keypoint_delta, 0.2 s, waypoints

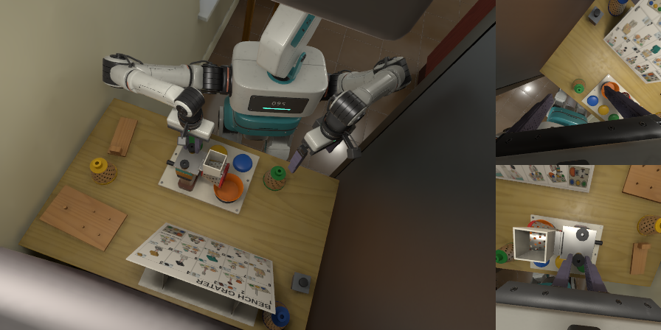R -61 957 482, -1 100 0, -95 -1 33, 29. L 293 812 397, 0 100 0, -85 0 -52, 128. Base. Camera 1171, 12 91 40, 99 -13 0

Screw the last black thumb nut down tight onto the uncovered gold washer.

R499504501490499503512499495 L500500500 B500500500
